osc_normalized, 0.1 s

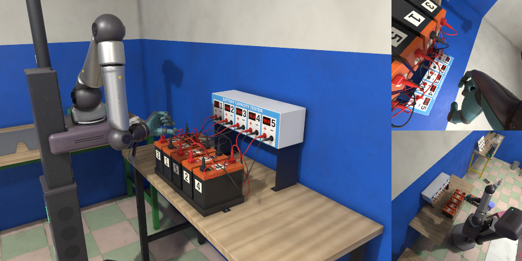R 314 -280 1140, 94 -35 -5, 35 92 15, 24, tips 17 20 107, 16 74 108, 7 44 74, -10 40 66, -21 39 60. Base. Camera -217 -1295 1502, 49 81 -32, 85 -52 -2

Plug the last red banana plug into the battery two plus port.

[-0.006, 0.003, 0.050, 0.000, 0.000, 0.000, 0.48, 0.000, 0.000, 0.000, 0.000, 0.000, 0.000, 0.000, 0.000, 0.000, 0.000, 0.000, 0.000, 0.000, 0.000, 0.000, 0.000, 0.000, 0.000]
